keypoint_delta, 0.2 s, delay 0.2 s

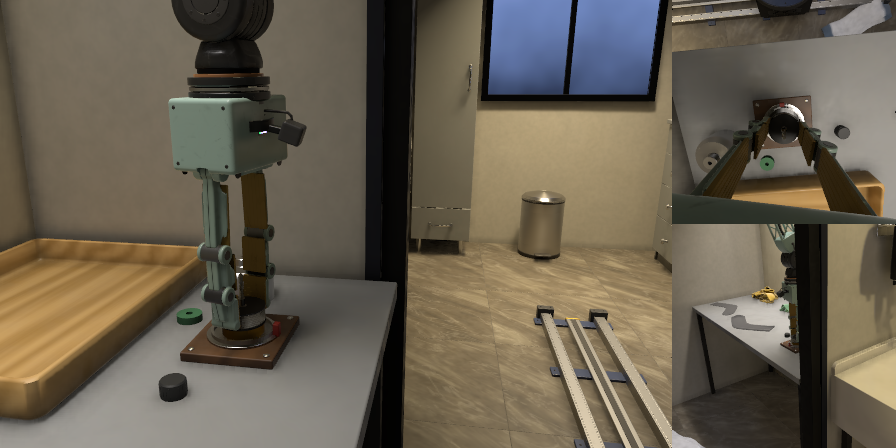R -117 269 649, 0 100 0, -40 0 -91, 56. Base. Camera 1108, 0 26 96, 100 1 0

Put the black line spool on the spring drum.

R500501500507500515494500485 B500500500
